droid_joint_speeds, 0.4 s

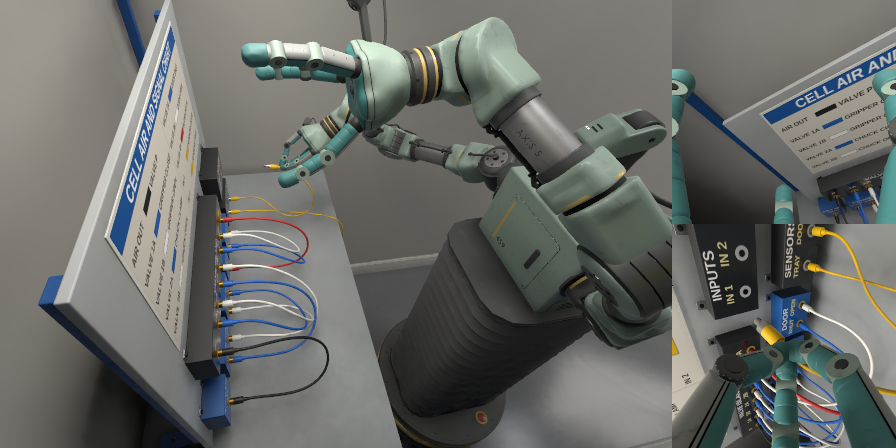R joints 50 56 -16 108 88 -97 -100, 606 -399 1111, 80 12 -59, -57 45 -68, 0, tips 0 -2 147, 5 6 148, -5 5 149. L joints 139 11 -95 67 -138 81 -51, 655 40 1535, 98 0 -17, 0 -100 0, 142, tips 0 82 147, 71 -41 147, -71 -41 147. Torso joints 360. Base. Camera 675 392 1732, -20 -64 -74, -97 21 8

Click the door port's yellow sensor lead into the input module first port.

[0.23, -0.31, -0.24, -0.31, -0.42, -0.01, -0.66, 0.53, 0.000, 0.000, 0.000, 0.000, 0.000, 0.000, 0.000, 0.000, 0.000, 0.00, 0.00, 0.00, 0.00, 0.00, 0.00, 0.00, 0.00, 0.000, 0.000, 0.000, 0.000, 0.000, 0.000, 0.000, 0.000, 0.000, -0.001, 0.000, 0.000, 0.000]
